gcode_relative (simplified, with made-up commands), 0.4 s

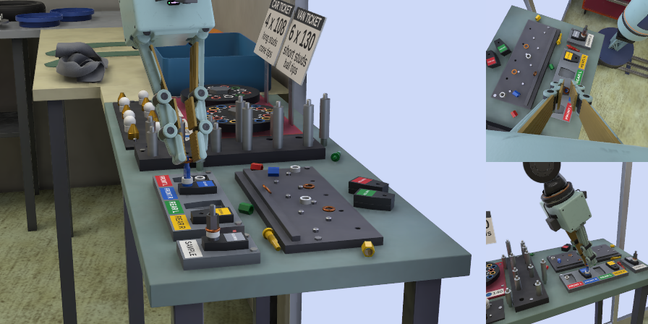R 706 -391 886, -41 -7 -91, -18 98 0, 17. Camera -410 -229 1208, 93 -20 -29, -21 -98 0

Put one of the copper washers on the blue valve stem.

G91 G1 X0.3 Y0.0 Z-9.4 A0.0 B0.0 C0.0 S15.4
